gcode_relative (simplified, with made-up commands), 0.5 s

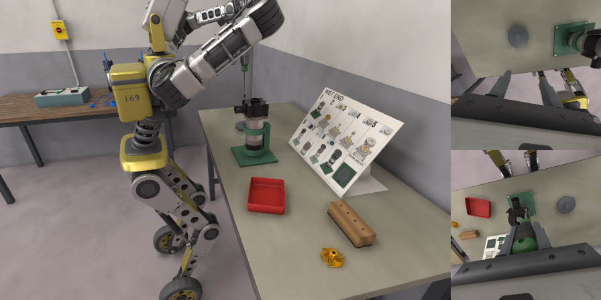R 353 -9 405, 0 -1 -100, 8 100 -1, 33. L 392 210 367, 0 -1 -100, -45 -89 1, 58. Base. Camera -27 -910 565, 27 83 -49, 95 -32 -2

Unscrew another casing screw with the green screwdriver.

T1 G91 G1 X1.0 Y1.1 Z-0.1 A0.2 B-0.2 C-61.6 S22.7
